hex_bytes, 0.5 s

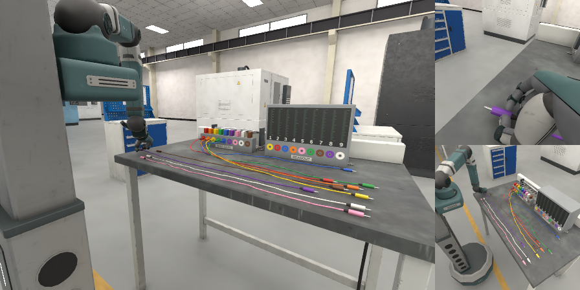R -412 251 1061, -47 84 27, 50 0 87, 0, tips 18 35 106, 20 56 108, 6 43 67. Base. Camera 260, 0 20 98, 100 0 0

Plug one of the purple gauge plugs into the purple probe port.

8208037C6800800800FFF7FF7CD80E7F583D82780080E7DE800800800
